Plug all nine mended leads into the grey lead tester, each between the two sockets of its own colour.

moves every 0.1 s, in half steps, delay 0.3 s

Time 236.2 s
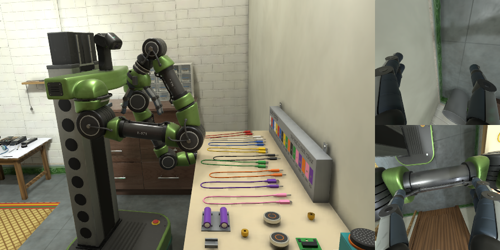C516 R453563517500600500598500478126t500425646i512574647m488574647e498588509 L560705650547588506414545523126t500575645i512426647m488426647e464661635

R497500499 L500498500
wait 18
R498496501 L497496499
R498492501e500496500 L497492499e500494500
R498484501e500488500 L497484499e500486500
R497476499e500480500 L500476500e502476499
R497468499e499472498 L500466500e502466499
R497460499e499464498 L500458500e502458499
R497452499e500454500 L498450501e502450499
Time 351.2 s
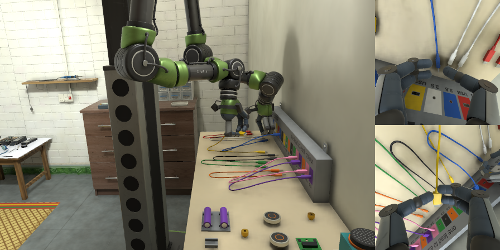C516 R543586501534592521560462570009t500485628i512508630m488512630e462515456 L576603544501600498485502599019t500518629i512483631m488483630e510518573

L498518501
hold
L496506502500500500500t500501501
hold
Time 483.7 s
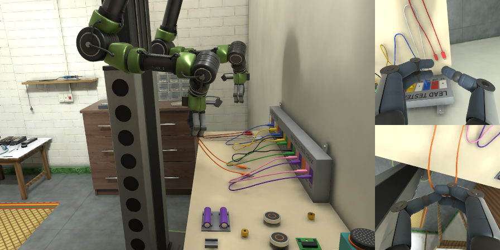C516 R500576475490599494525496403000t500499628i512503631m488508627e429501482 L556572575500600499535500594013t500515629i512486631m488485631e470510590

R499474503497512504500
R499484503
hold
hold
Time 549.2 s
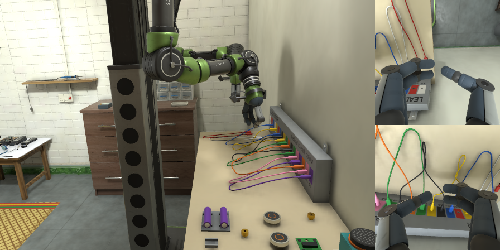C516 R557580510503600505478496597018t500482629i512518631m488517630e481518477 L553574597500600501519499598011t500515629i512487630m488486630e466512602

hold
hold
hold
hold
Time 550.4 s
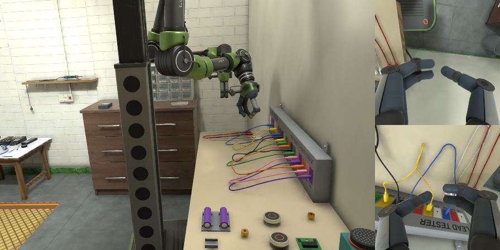C516 R558580538502600505466497594018t500482629i512518631m488517630e487517494 L544574623500600500506500600011t500515629i512487630m488486630e458512616

hold
hold
R502502512t500498500i500501500m500501500
R508504523502498499500 L496498500500502500500
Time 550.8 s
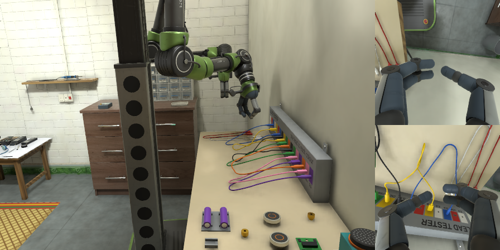C516 R558580537502600505466496594018t500482629i512518631m488517630e487517494 L544574622500600500506500600011t500515629i512487630m488486630e458512616

R515508546504498500500 L494496501499504498500
R522512567504498500500 L490496503
R527514594504500500500 L489494506498506496500
R531518615504504500500 L488494507498506496500
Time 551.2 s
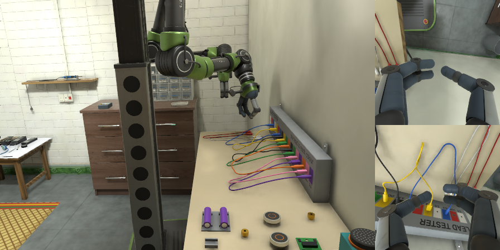C516 R559581538502600505466496594020t500481630i512518631m488518630e488518494 L544574622500600500506500600011t500515629i512487630m488486630e457512616

R532524630503510501500 L486494507498508496500
R529532636499518503500 L485494506499508498500
R522540624496524505500 L488494504499508498500
R511546603491526505500 L492496502499506498500
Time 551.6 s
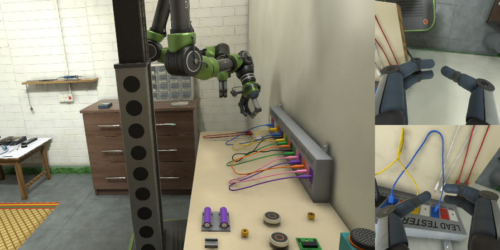C516 R563583551502600507466494594021t500480630i512518631m488518630e496518502 L542574623501600499509500600011t500515629i512487630m488486630e455511616

R503544575491526505500
R497538554490522503500 L496500497500502500500
R494530532492518502500 L498500496500502500500
R494522519494514501500
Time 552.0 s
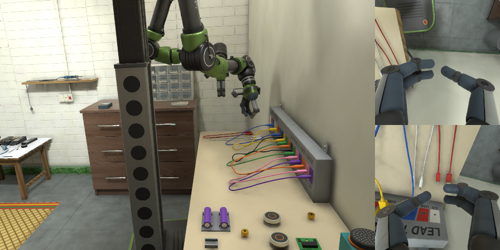C516 R567589571501600505476496597021t500480630i512519631m488518630e509515519 L541573624502600499513501599011t500515629i512487630m488486630e452509615

R496514509
hold
hold
hold
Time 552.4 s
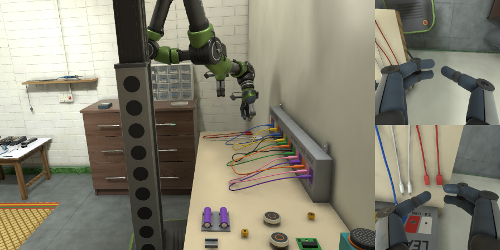C516 R566595578500600500487500599021t500480630i512519631m488518630e516511529 L541573624502600499514501599011t500515629i512487630m488486630e451509615

hold
R493510499
R489522501
R485536501500502500500
R485548501
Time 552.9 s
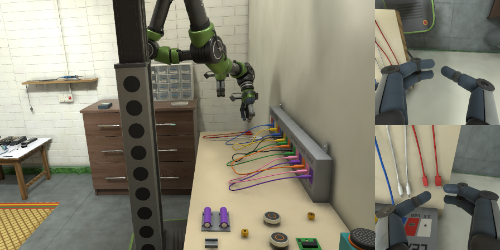C516 R566596579500600499489501599021t500480630i512519631m488518630e517511531 L541573624502600498515501599011t500515629i512487630m488486630e451509615

R488554499
R493556499
R496548500
R497540499
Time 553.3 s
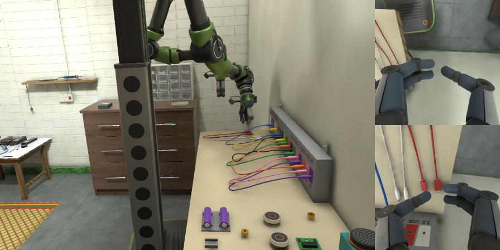C516 R564600579500600499489501599021t500480630i512519631m488518630e517510532 L541573624502600499515501599011t500515629i512487630m488486630e451509615

R497528499
R497520499
R497510499502500499500
Rt500500501
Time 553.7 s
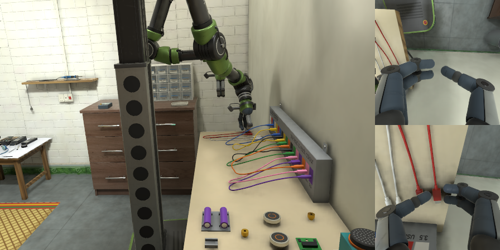C516 R564608579500600499490501599021t500480630i512519631m488518630e520507537 L541573624502600499515501599011t500515629i512487630m488486630e451509615

hold
hold
Rt500504501i500495500m500495500
hold
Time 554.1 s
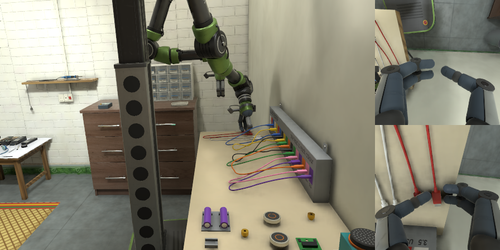C516 R564610579501600499490501599021t500480628i512518630m488518630e521506539 L540573624502600499515501599011t500515629i512487630m488486630e451509615

Ri500495500
Rt500503501i500495500m500495500
Rt500498501i500495500m500501500
Rm500501500
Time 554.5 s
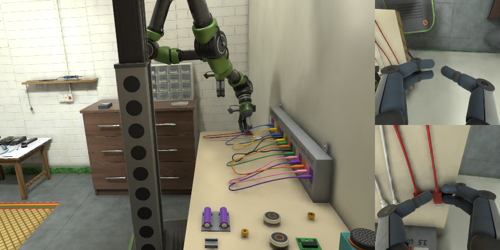C516 R564610579500600499490501599014t500483628i512515630m488514630e521506539 L540573624502600499515501599011t500515629i512487630m488486630e451509615

Ri500495500
Rt500498502
Rt500498502i500496501
Rt500499501i500501500m500499500
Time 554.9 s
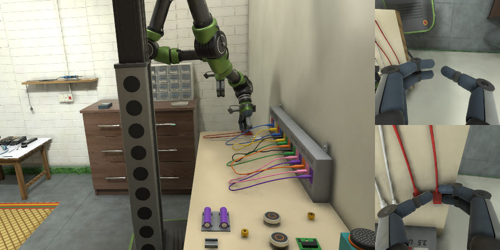C516 R564610580501600499490501599012t500483628i512510630m488514630e521506539 L540573624502600499515501599011t500515629i512487630m488486630e451509615

Rt500503499i500499499m500497499
Rt500506498i500496498m500495498
Rt500506498i500495498m500495498
hold
